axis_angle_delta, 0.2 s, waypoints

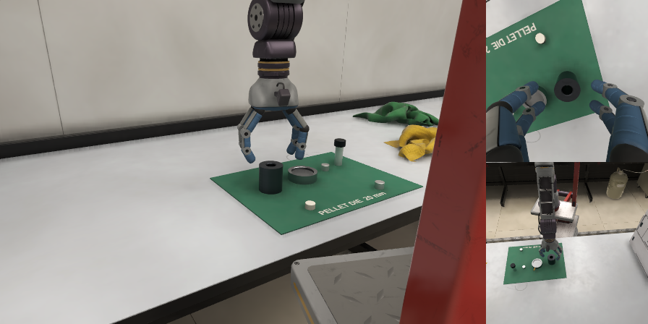R 748 148 85, 0 0 -100, 0 100 0, 81, tips 18 -52 147, 18 46 147, -18 46 147, -18 -46 147. Base. Camera 114 318 298, 93 -16 -34, -17 -99 0

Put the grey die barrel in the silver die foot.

position: 0.0 0.1 -0.5; rotation: 0.77 -0.63 0.10 0.1; gripper: 6.5; thumb: 0.0 0.8 0.0; index: 0.0 -1.0 0.0; middle: 0.0 -1.0 0.0; ring: 0.0 1.0 0.0
base: 0.0 0.0 0.0
